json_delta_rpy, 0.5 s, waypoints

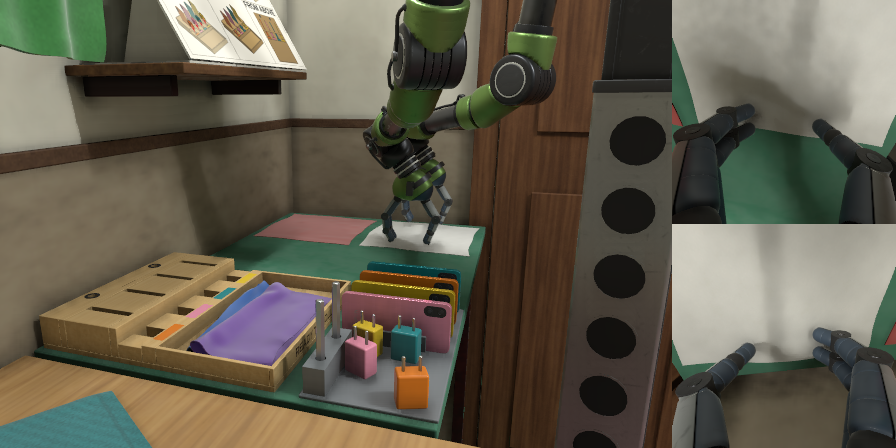R 376 -339 28, 4 1 -100, 97 25 4, 63, tips 0 -41 145, 12 39 147, -12 40 147. L 329 -151 27, 3 1 -100, -96 -26 -4, 63, tips 0 41 145, 12 -40 147, -12 -40 147. Base. Camera -168 898 350, 54 -81 -25, -83 -55 -1

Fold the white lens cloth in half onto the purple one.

{"right": {"position": {"x": -0.2, "y": -0.1, "z": -8.5}, "rotation": {"roll": -0.4, "pitch": 2.0, "yaw": 0.2}, "thumb": {"thumb_x": 0.0, "thumb_y": 0.5, "thumb_z": 0.0}, "index": {"index_x": 0.0, "index_y": -0.2, "index_z": 0.0}, "middle": {"middle_x": 0.0, "middle_y": -0.5, "middle_z": 0.1}}, "left": {"position": {"x": 0.3, "y": -0.1, "z": -8.5}, "rotation": {"roll": -0.5, "pitch": 1.9, "yaw": 0.0}, "thumb": {"thumb_x": 0.0, "thumb_y": -0.5, "thumb_z": 0.0}, "index": {"index_x": 0.0, "index_y": -0.3, "index_z": 0.0}, "middle": {"middle_x": 0.0, "middle_y": -0.3, "middle_z": 0.0}}, "base": {"forward": 0.0, "left": -0.1, "turn_left": 0.0}}
